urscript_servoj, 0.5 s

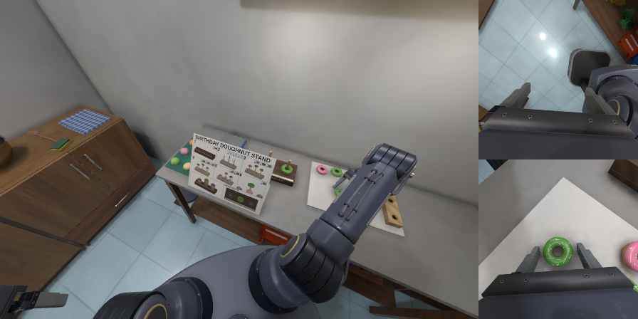R joints 56 51 -16 55 12 86 12, 290 -611 829, -8 49 -87, 99 15 0, 73. L joints -13 -43 -27 121 -38 94 -12, 141 400 1086, 0 0 -100, 0 -100 0, 110. Torso joints 519. Base. Camera 46 -22 1530, 63 -17 -75, -26 -96 0
servoj([0.9858, 0.8911, -0.2879, 0.9604, 0.2150, 1.5010, 0.2033]) # right
rq_move(85) # right
servoj([-0.2263, -0.7455, -0.4665, 2.1083, -0.6602, 1.6481, -0.2132]) # left
rq_move(0) # left
set_torso([0.519])
set_base([0.000, 0.000, 0.0000])

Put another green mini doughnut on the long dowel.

servoj([0.9884, 0.8915, -0.2882, 0.9595, 0.2188, 1.5021, 0.2082]) # right
rq_move(129) # right
set_base([0.000, 0.000, 0.0004])
